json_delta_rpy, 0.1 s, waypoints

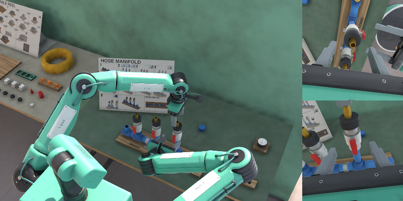R 545 -99 214, 94 1 -34, 1 -100 0, 68. L 611 -100 299, -1 1 -100, -100 -5 1, 66. Base. Camera -299 -540 1443, 59 37 -71, 49 -87 -5

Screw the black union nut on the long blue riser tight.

{"right": {"position": {"x": 5.8, "y": -0.3, "z": -2.0}, "rotation": {"roll": 0.2, "pitch": 0.3, "yaw": 0.2}}, "left": {"position": {"x": 0.1, "y": -0.2, "z": -6.0}, "rotation": {"roll": 0.0, "pitch": 0.0, "yaw": -0.2}}, "base": {"forward": 0.1, "left": -0.2, "turn_left": 0.0}}
